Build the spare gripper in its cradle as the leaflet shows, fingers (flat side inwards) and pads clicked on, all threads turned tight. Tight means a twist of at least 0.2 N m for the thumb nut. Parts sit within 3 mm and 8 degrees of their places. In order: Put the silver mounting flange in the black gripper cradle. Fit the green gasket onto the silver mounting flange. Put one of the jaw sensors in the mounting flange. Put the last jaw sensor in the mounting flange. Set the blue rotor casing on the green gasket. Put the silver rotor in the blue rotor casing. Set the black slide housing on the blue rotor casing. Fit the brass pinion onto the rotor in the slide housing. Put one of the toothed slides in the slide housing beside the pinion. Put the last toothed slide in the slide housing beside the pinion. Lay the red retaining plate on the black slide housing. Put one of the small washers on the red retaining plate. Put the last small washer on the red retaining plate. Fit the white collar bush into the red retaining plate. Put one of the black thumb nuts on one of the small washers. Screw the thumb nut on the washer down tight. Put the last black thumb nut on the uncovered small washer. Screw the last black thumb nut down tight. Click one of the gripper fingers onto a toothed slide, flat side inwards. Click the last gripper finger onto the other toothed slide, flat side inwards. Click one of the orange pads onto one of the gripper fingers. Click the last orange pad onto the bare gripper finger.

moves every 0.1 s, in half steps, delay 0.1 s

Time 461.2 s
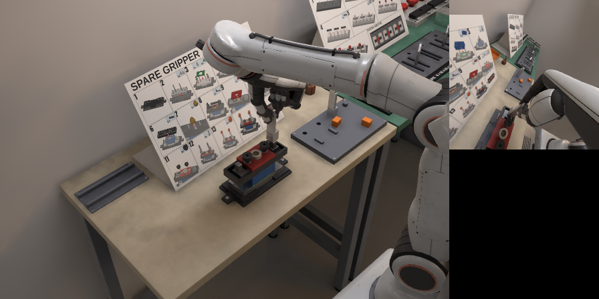C542 R519687491501600503578497563000t521555676i523579678m509564589r486561579l469559572e585629413

R504504501
R502504500
R500504500
R502504500
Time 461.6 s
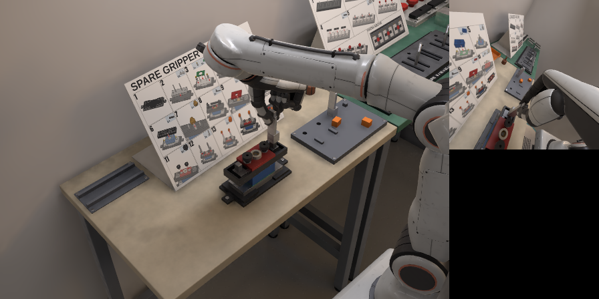C542 R520689492502600503577497564000t521555676i523579678m509564589r486561579l469559572e586629413

R502504498
R502506498
R502506500
R502508500
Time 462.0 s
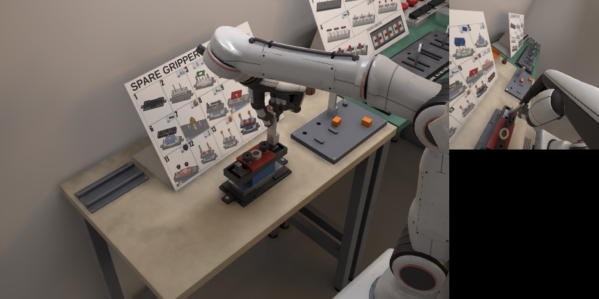C542 R520690491502600503577497564000t521555676i523579678m509564589r486561579l469559572e586629413

R502510500
R502510500
R502510500
R502506500t505520493
